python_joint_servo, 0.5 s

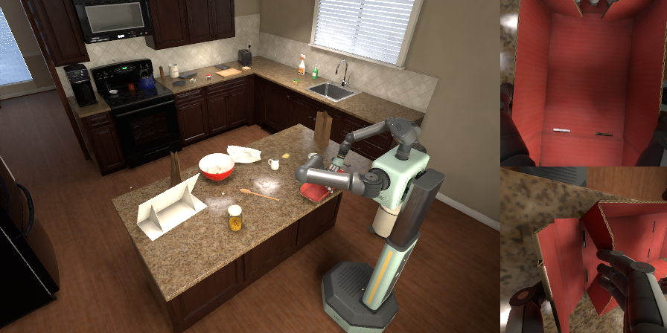R joints 97 43 -118 102 -46 16 55, 516 -131 955, -5 43 -90, -9 90 43, 42, tips 0 -33 145, 23 28 147, 0 27 146, -23 28 147. L joints 86 33 -102 106 -57 -5 166, 501 41 948, 7 -33 -94, -99 -10 -4, 126, tips 0 103 125, 23 -97 132, 0 -101 130, -23 -104 127. Torso joints 820. Base. Camera -435 1450 2303, 63 -51 -59, -63 -78 0
right.servo_j([1.694, 0.747, -2.063, 1.772, -0.797, 0.282, 0.956])
right.gripper.move(0.042)
right.move_thumb(0.000, -0.033, 0.145)
right.move_index(0.023, 0.028, 0.147)
right.move_middle(0.000, 0.027, 0.146)
right.move_ring(-0.023, 0.028, 0.147)
left.servo_j([1.500, 0.582, -1.779, 1.852, -1.000, -0.086, 2.890])
left.gripper.move(0.126)
left.move_thumb(0.000, 0.103, 0.125)
left.move_index(0.023, -0.097, 0.132)
left.move_middle(0.000, -0.101, 0.130)
left.move_ring(-0.023, -0.104, 0.127)
torso.move(0.820)
base.move(0.000, 0.000, 0.000)

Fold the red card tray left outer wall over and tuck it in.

right.servo_j([1.631, 0.821, -1.996, 1.772, -0.686, 0.392, 0.929])
right.gripper.move(0.026)
right.move_thumb(0.000, -0.025, 0.144)
right.move_index(0.023, 0.027, 0.146)
right.move_middle(0.000, 0.028, 0.147)
left.servo_j([1.485, 0.583, -1.781, 1.835, -0.994, -0.060, 2.886])
left.move_thumb(0.000, 0.099, 0.128)
left.move_index(0.023, -0.096, 0.133)
left.move_ring(-0.023, -0.102, 0.129)
